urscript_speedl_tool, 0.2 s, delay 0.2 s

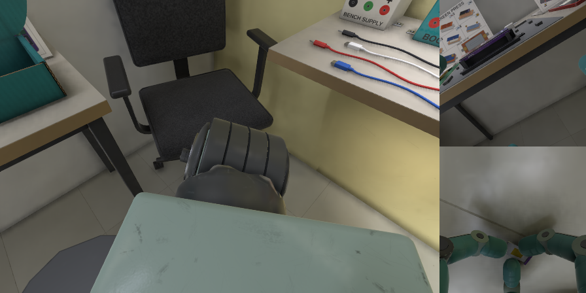R 0 1025 284, 0 100 0, 65 0 -76, 15, tips 0 -15 132, 14 7 132, -14 7 132. L -521 241 -266, -62 6 78, 78 1 62, 142, tips 0 82 147, 71 -41 147, -71 -41 147. Base. Head -80 50. Camera 1039, 0 77 64, 100 0 0

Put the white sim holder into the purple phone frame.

speedl(in_tool([0.015, -0.010, -0.094, 0.00, 0.00, 0.00]), a=5) # right
rq_move(255) # right
set_thumb([0.000, 0.000, 0.000]) # right
set_index([0.000, 0.000, 0.000]) # right
set_middle([0.000, 0.000, 0.000]) # right
speedl(in_tool([0.000, 0.000, 0.000, 0.00, 0.00, 0.00]), a=5) # left
rq_move(0) # left
set_thumb([0.000, 0.000, 0.000]) # left
set_index([0.000, 0.000, 0.000]) # left
set_middle([0.000, 0.000, 0.000]) # left
set_base([0.000, 0.000, 0.00])
set_head([0.00, 0.00])
